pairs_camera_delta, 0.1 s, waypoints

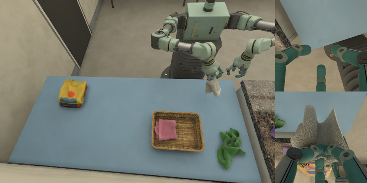R 467 -87 909, 52 51 69, 51 -83 22, 4, tips 0 -2 145, 1 7 146, -19 8 144. L 650 -126 996, 7 49 87, -99 12 1, 41, tips 0 29 147, 25 -14 147, -24 -14 147. Base. Camera 1835, -7 -49 -87

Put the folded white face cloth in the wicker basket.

R: position x=+0 y=-1 z=-1 rotation rx=-0.1 ry=+0.1 rz=+0.0 grip=+32 thumb thumb_x=+0 thumb_y=+27 thumb_z=-21 index index_x=-33 index_y=-25 index_z=-38 middle middle_x=+33 middle_y=-16 middle_z=-24 | L: position x=+1 y=+0 z=+0 grip=-1 thumb thumb_x=+0 thumb_y=-1 thumb_z=+0 index index_x=+0 index_y=+0 index_z=+0 middle middle_x=+0 middle_y=+0 middle_z=+0 | base forward=+41 left=-76 turn_left=+0.0
